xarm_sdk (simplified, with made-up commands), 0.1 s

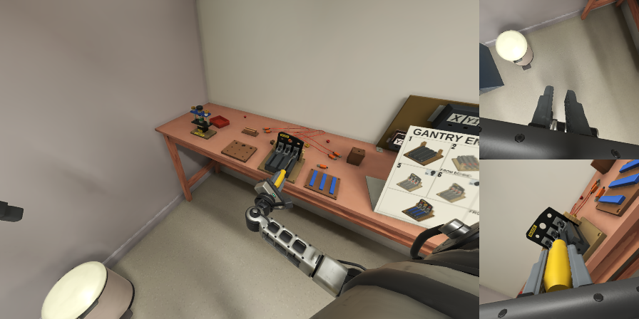R 455 -361 71, 56 -83 1, -58 -39 -71, 25. L 387 250 311, 38 0 -93, 0 -100 0, 18. Base. Camera 118 -35 537, 70 -31 -64, -41 -91 0
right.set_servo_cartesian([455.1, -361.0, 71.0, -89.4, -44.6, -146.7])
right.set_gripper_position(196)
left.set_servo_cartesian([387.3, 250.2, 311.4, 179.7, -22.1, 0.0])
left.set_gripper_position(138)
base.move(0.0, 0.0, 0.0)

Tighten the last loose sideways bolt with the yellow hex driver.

right.set_servo_cartesian([451.8, -356.3, 71.1, -89.6, -43.5, -146.5])
right.set_gripper_position(120)
left.set_servo_cartesian([387.3, 250.2, 311.5, 179.7, -22.1, 0.0])
